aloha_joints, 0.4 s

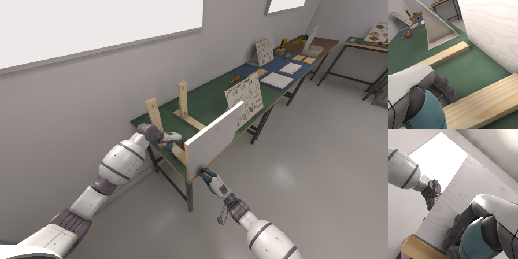R joints -1 29 -32 99 4 34 15, 484 -26 817, 70 63 -35, 26 23 94, 0, tips 20 48 152, 34 62 154, 8 63 154. L joints 29 29 -26 99 53 -69 -14, 626 124 825, -12 -13 -98, -73 68 0, 55, tips 16 -21 153, 33 -96 154, 9 -96 154. Torso joints 556. Base. Head 2 46. Camera 127 3 1537, 69 3 -72, 4 -100 0
[0.500, 0.507, -0.453, 1.720, 0.926, -1.196, -0.242, 0.46, 0.016, -0.021, 0.153, 0.033, -0.096, 0.154, 0.009, -0.096, 0.154, -0.022, 0.508, -0.559, 1.722, 0.072, 0.594, 0.256, 0.00, 0.020, 0.048, 0.152, 0.034, 0.062, 0.154, 0.008, 0.063, 0.154, 0.556, 0.000, 0.000, 0.000, 0.036, 0.802]

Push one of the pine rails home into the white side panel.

[0.501, 0.508, -0.453, 1.720, 0.929, -1.198, -0.244, 0.48, 0.015, -0.020, 0.153, 0.032, -0.097, 0.155, 0.008, -0.098, 0.154, -0.023, 0.506, -0.558, 1.720, 0.072, 0.595, 0.254, 0.00, 0.022, 0.072, 0.143, 0.032, 0.053, 0.150, 0.007, 0.052, 0.148, 0.556, 0.000, 0.000, 0.000, 0.037, 0.802]
